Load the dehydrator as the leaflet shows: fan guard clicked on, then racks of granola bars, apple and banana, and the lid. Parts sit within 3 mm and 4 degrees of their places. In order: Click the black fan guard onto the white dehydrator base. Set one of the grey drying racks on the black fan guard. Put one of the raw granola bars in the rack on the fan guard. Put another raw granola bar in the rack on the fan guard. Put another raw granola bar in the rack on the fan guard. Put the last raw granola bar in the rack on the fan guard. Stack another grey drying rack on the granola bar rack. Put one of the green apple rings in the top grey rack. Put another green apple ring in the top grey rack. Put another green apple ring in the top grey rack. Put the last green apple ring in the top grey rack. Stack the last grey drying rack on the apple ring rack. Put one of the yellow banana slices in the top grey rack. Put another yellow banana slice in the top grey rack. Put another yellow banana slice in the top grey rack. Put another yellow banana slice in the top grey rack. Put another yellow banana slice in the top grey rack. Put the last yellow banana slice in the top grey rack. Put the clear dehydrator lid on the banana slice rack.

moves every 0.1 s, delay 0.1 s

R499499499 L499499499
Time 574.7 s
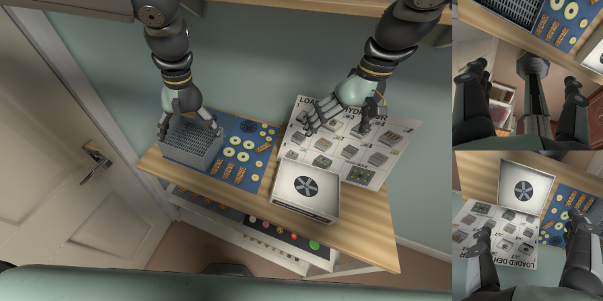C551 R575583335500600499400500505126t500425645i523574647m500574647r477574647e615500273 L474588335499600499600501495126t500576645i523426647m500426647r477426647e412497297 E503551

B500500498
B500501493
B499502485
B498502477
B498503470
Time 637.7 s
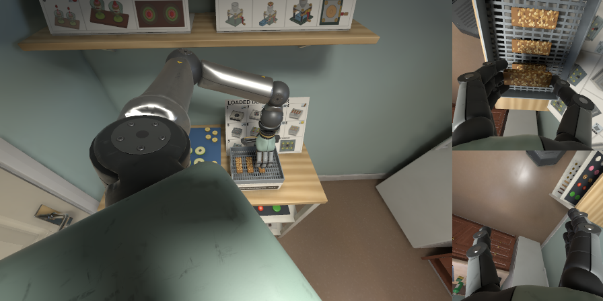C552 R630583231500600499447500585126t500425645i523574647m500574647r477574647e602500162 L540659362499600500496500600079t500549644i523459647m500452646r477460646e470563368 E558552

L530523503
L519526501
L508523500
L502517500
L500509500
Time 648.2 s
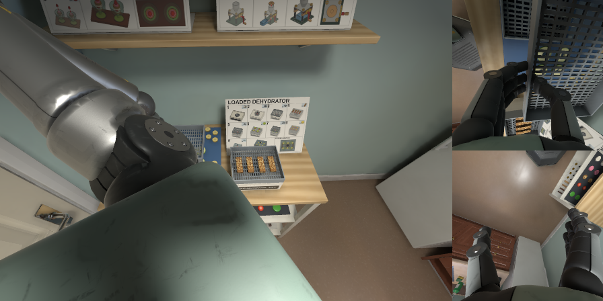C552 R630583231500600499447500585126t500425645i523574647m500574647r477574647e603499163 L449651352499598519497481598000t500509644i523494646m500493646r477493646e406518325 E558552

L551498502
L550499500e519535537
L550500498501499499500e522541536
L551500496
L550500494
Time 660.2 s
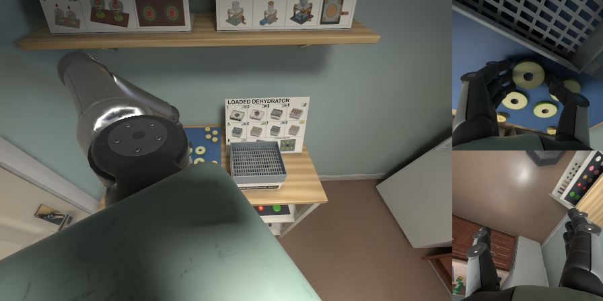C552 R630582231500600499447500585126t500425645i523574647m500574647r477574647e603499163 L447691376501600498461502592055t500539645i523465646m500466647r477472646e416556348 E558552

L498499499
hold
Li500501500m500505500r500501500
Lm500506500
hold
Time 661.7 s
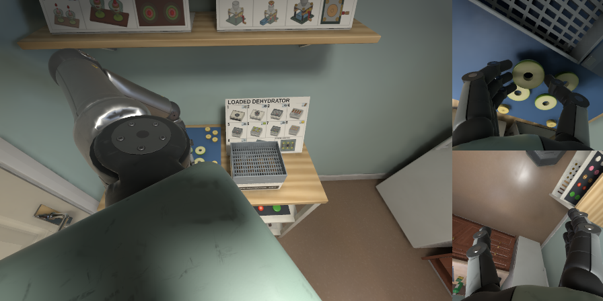C552 R630582231500600499447500585126t500425645i523574647m500574647r477574647e603499162 L450684374501600498457502590054t500538645i523466646m500466647r477474646e414554346 E558552

L539474486500485500500
L541473485500484500500
L540471486500484500500
L537470486500484501500
L536468486500484500500
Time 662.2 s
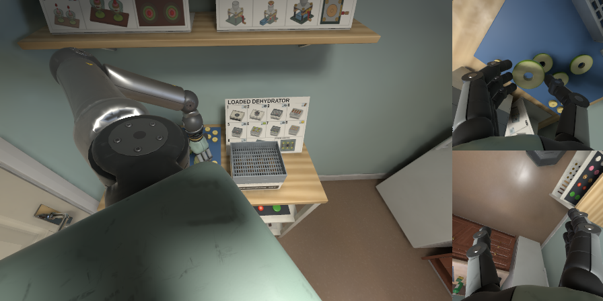C552 R630582231500600499447500585126t500425645i523574647m500574647r477574647e603499163 L471669368501600499433501574054t500538645i523466646m500467647r477474646e414553346 E558552

L536468486500485500500
L538469486500485500500
L539472485499484500500
L541478485499483500500
L540486485500483501500
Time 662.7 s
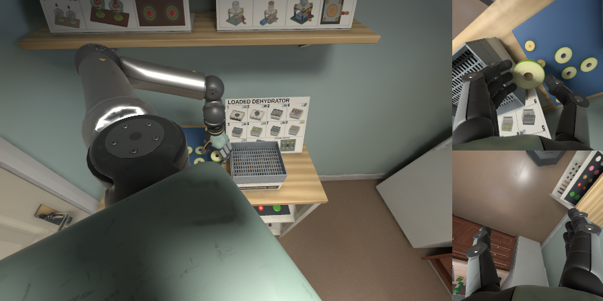C552 R630582231500600499447500585126t500425645i523574647m500574647r477574647e603499163 L492653361500600500414501551054t500538645i523466646m500467647r477474646e423554354 E558552

L541494484500483500500
Re501500500 L541501484500483500500e546499521
L539508485500484500500e549498519
L538512487500485500500
L528518489500489500500
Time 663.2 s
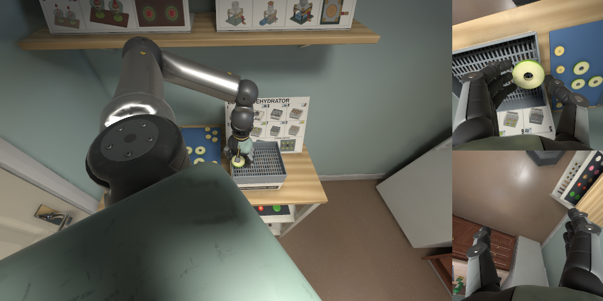C552 R630582231500600499447500585126t500425645i523574647m500574647r477574647e602499163 L515653353499600500402499522054t500538645i523466646m500467647r477474646e446554365 E558552

L517522493500493499500
L506520496
L500515498
L499508499
hold
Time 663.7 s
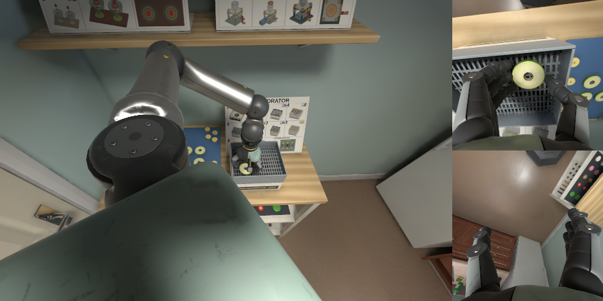C552 R630582231500600499447500585126t500425645i523574647m500574647r477574647e602499162 L521664351499600500401499513054t500538645i523466646m500467647r477474646e459558368 E558552

hold
L499500500t500498500m500503499
L499501500t500499500m500501500
Lt500501500m500499500
L499500499i500499500r500499500
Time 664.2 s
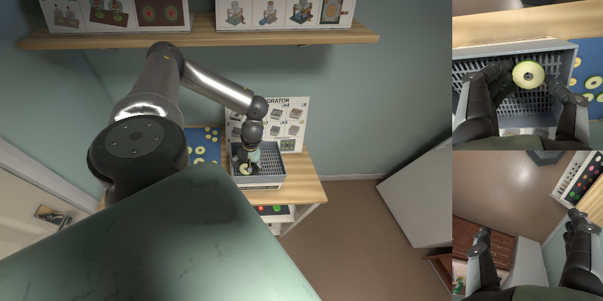C552 R630582231500600499447500585126t500425645i523574647m500574647r477574647e602499162 L521664351500600500401500513055t500538645i523466646m500466647r477474646e459558368 E558552

Lt500501500i500498500m500499500r500498500
Lt500502500m500499500
Lt500504500i500496500m500496500r500496500
Lt500504500m500495500r500496500
Lt500502500i500497500m500495500
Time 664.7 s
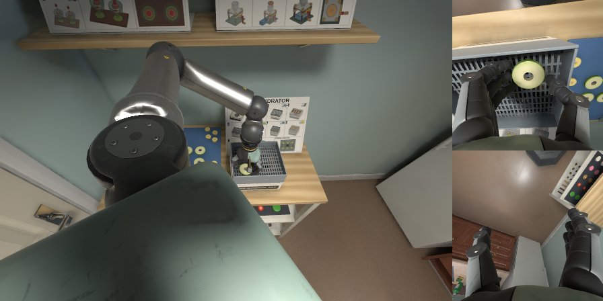C552 R630582231500600499447500585126t500425645i523574647m500574647r477574647e602499162 L521664351500600500401500513060t500541645i523463646m500464647r477471646e459558368 E558552

Lm500496500
Lt500499500m500497500
L499497499
L498486500m500500501
L495474501t500501500i500498500m500499500r500495500
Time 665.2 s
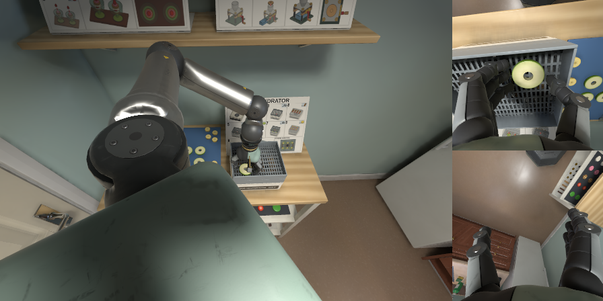C552 R630582231500600499447500585126t500425645i523574647m500574647r477574647e602499162 L521664351500600500401500513065t500542645i523461646m500459647r477468646e459558368 E558552

L485467505t500501500r500491500
L473466510
L462475515
L456488519
L454501520r500499501
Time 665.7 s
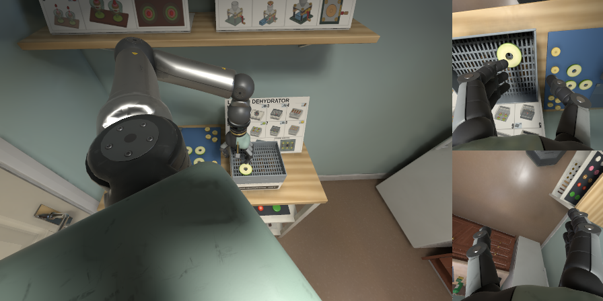C552 R630582231499600499447500585126t500425645i523574647m500574647r477574647e602499162 L510649356500600500401500513066t500542645i523460646m500459647r477460646e442554364 E558552

L454509520
L456515519
L457519518
L459524517e478502483
L460527517e484503486
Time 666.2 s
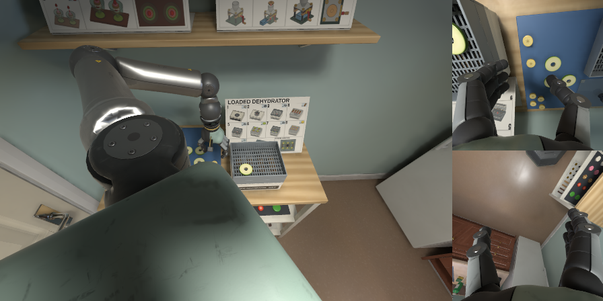C552 R630582231500600499447500585126t500425645i523574647m500574647r477574647e603499163 L484656368500600499401500513066t500542645i523460646m500459647r477459647e421554352 E558552

L464530515e490502491
L467534514e496501496
L474535510
L481533507
L489528504
